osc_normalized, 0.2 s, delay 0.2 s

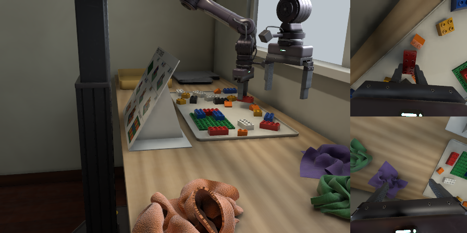R 415 -372 195, 0 0 -100, -39 92 0, 110. L 496 149 51, 0 0 -100, -72 -69 0, 30. Base. Camera -33 -1217 394, 16 94 -29, 99 -17 1

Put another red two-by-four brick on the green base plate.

[0.000, -0.003, -0.001, 0.000, 0.000, 0.000, -1.00, -0.150, -0.145, 0.027, 0.000, -0.005, -0.458, 0.99, 0.000, 0.000, 0.000]
